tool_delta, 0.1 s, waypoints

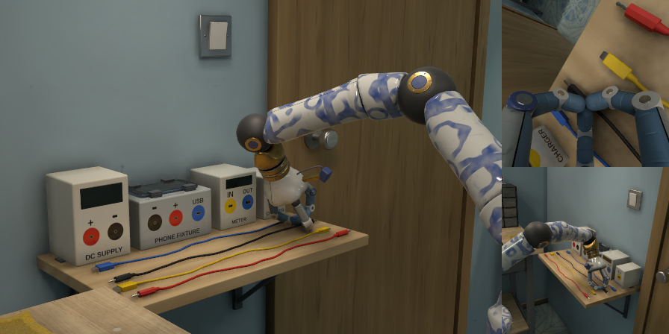R 114 389 1332, 41 82 40, -58 58 -58, 3, tips 0 -9 131, 9 4 133, -9 5 133. Base. Camera 398, 0 20 98, 100 0 0

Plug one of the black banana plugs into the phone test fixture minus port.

R500494491500499499497t500500500i495498496m504499497 B500500500
